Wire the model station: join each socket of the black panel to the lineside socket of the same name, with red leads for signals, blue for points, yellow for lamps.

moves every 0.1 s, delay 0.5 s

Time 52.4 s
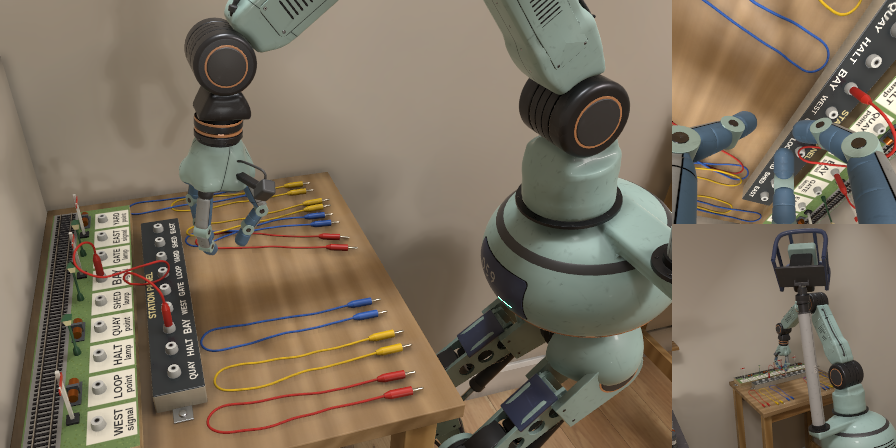C534 R462626424489599496405489470029t500466647i515508647m485509647e539520452

R546514493501500496500
R543513493501500496500
R536511494501500496500
R526508496500499497500
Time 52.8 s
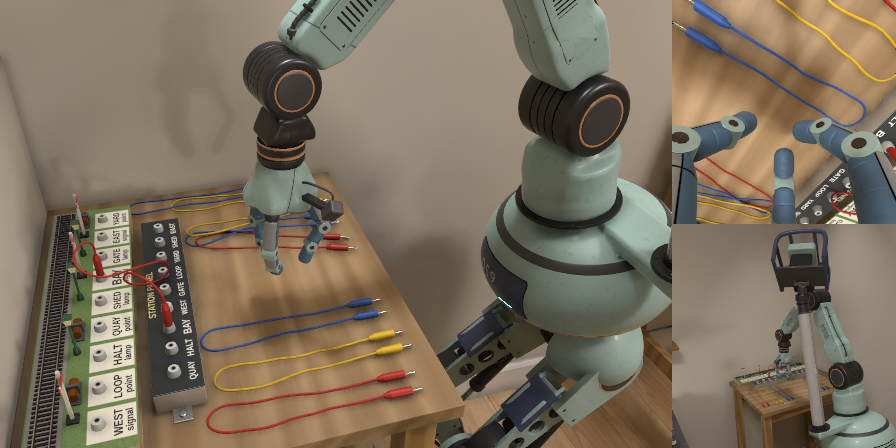C534 R487632420496600499405496469029t500466647i515508647m485509647e548515452

R514505498
R504501500500500499500
R500500500
hold
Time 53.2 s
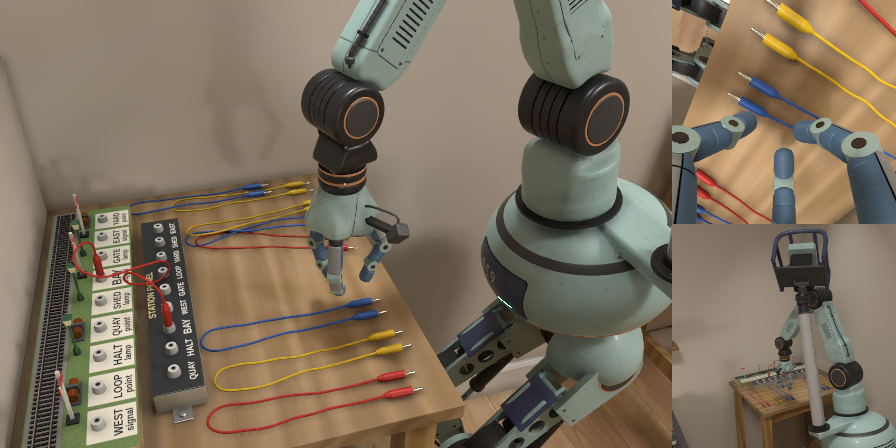C534 R505638418501600501405501468029t500466647i515508647m485509647e553512451

R500500500
hold
R500505500500501500500
R500514501500502500500
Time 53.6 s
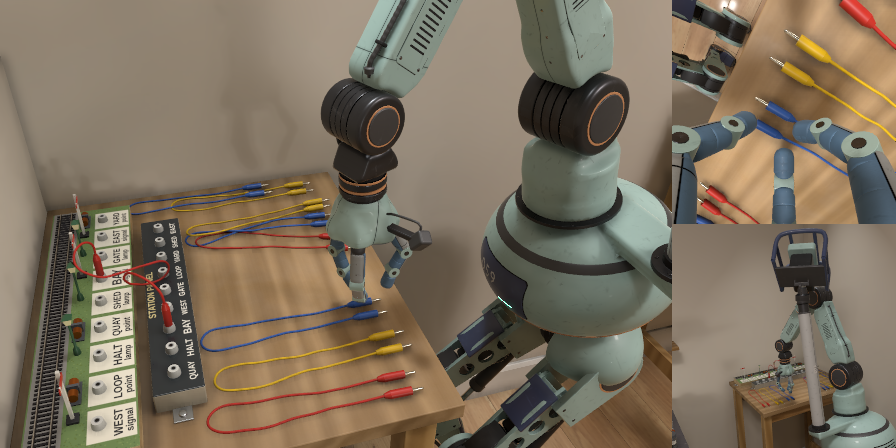C534 R513640417504600502405504468029t500466647i515508647m485509647e555512451

R500519501500502500500
R500518501500502500500
R500516501500502500500
R500512501
R500510500
